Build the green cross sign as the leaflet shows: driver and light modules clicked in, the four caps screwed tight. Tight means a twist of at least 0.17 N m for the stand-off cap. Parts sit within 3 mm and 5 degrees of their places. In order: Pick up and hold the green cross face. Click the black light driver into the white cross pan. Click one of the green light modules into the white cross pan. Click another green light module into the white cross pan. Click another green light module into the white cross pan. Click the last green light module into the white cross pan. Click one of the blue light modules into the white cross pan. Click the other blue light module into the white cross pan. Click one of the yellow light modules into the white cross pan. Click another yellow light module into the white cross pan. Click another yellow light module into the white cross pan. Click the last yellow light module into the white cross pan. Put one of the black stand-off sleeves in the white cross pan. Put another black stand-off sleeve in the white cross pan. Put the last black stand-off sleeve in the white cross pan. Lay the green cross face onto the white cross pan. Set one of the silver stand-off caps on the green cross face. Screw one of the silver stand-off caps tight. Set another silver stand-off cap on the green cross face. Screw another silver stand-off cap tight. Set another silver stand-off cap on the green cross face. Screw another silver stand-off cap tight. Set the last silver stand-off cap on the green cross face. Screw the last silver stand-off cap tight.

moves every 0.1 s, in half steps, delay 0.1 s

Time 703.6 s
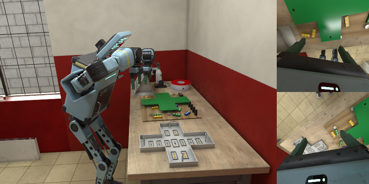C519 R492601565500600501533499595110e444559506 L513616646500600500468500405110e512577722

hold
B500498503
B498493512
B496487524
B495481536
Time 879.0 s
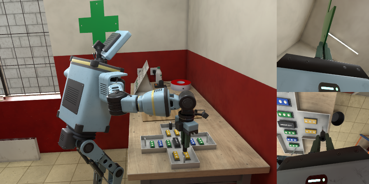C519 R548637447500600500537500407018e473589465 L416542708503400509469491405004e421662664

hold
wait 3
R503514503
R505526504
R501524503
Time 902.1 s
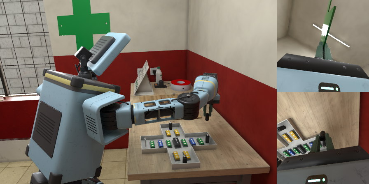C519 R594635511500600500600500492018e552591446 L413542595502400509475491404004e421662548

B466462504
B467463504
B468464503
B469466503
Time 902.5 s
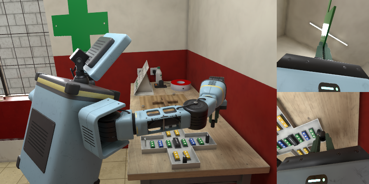C519 R595635492500600500600500493018e553591425 L413542573502400509476491403004e421662527

B470467503
B472468504
B474470503
B475471503
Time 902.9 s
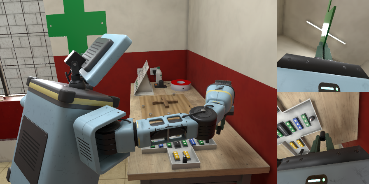C519 R596634474500600500600500494018e555591408 L414542554502400509477491403004e422662508

B476473503
B478476503
B480478502
B482480502
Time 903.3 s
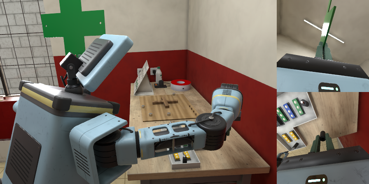C519 R598635461500600500600500495018e557591395 L414541539502400509478491403004e423662494

B484482502
B486484501
B489487501
B491490501
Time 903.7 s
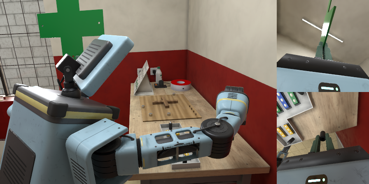C519 R598635451500600500600500495018e558591386 L415542529502400509478491403004e423662484

B493492501
B495494501
B497497500
hold
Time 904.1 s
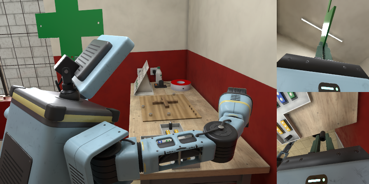C519 R599635448500600500600500495018e558591383 L415541524502400509479491403004e424662481

hold
hold
hold
hold
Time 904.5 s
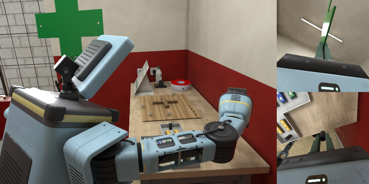C519 R599635448500600500600500495018e558591383 L415542525502400509479491403004e424662481

R486500507
R466498515
R447498523500502500500
R430498531
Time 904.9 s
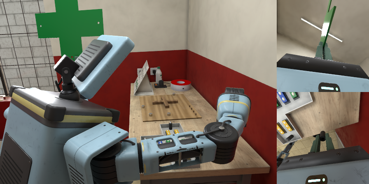C519 R594634450500600500600500495018e558592382 L415542525502400509479491403004e424662481

R415500539500502500500
R406500544500502500500
R403500545
R402500544499502502500
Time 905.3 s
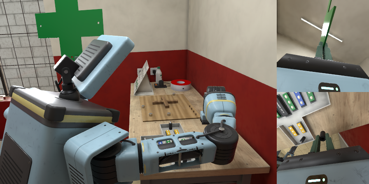C519 R575634458500600500600500493018e558593385 L415542525502400509479491403004e424662481

R402500544499504502500
R403500545
R403500545500502500500
R403500545e486492549
